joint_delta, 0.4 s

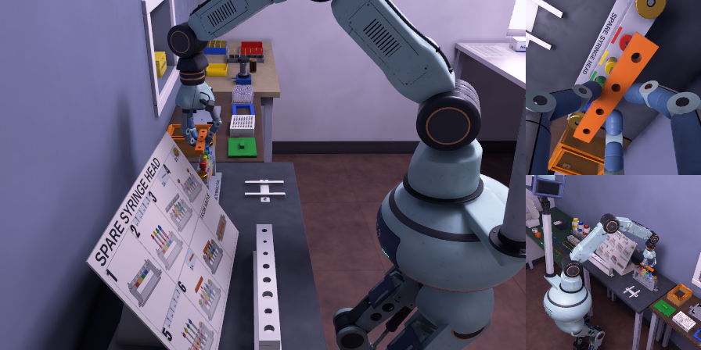R joints 23 33 82 4 59 -23, 504 -218 970, -4 2 -100, 100 -3 -4, 25, tips 0 -21 147, 16 11 146, -17 11 145. Torso joints 273. Base. Camera 401 823 1452, -5 -87 -49, -100 5 1

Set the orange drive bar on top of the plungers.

R501505519501476497486t500506498i497497499m501497500 B500500500
